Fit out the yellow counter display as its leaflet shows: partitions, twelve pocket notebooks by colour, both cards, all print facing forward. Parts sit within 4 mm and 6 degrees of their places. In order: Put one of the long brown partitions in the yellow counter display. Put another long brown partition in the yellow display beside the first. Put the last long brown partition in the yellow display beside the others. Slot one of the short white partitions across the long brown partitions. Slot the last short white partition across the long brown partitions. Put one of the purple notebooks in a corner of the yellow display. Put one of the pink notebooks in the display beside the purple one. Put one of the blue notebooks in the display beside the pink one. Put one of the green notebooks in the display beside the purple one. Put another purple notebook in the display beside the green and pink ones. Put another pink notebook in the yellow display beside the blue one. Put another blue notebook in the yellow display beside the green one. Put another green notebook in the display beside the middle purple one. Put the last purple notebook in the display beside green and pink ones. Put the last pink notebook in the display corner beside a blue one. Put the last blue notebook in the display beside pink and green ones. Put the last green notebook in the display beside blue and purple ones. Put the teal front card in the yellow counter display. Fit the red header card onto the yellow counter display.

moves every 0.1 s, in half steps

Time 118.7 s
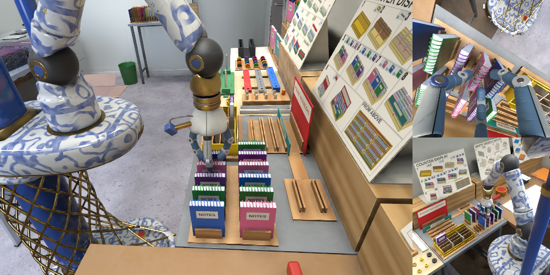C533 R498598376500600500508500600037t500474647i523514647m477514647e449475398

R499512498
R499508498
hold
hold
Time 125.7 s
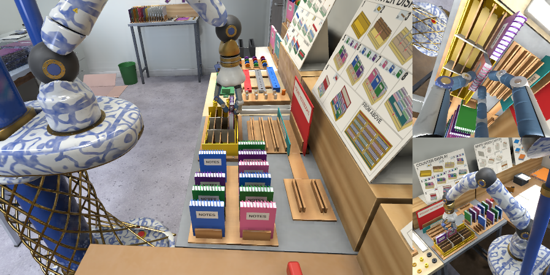C533 R517598444504600499600496491028t500480647i519513647m481513647e454482435

R493450477500482500500t500492500i506502500m495502500
R486464454500464500500t500497500i502500500m499500500
R479482428501446502500i499499500
R473494414501434502500
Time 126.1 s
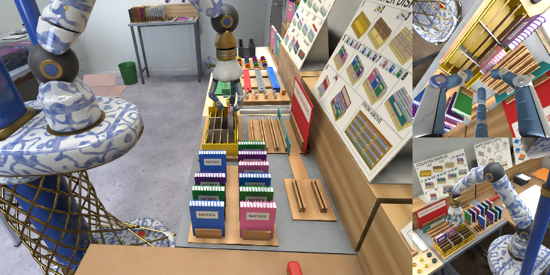C533 R513591433504600501598496522038t500473647i524514647m477514647e449476427

R473500407499428503500
R472500410499428503500
R473500407499426503500
R473500407499426503500
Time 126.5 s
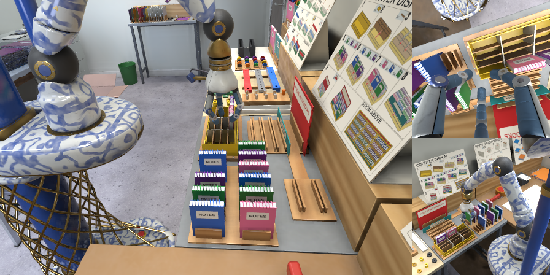C533 R508591416502600502578497563038t500473647i523514647m477514647e447473414

R473498407496426502500
R472500410496428502500
R472500410498428501500
R473502414498432501500
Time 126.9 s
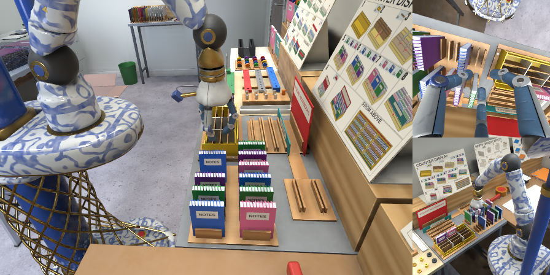C533 R501591394501600501529499596037t500473647i523514647m477514647e444471403

R480512435498448501500
R488524460498468501500e511508485
R494534481498484501500e521512494
R498536494
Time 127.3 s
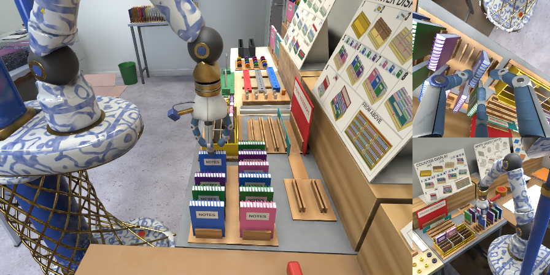C533 R499595387500600500508500600037t500473647i523514647m477514647e445473397

R499530498
R501520497
R499512498
R499508498
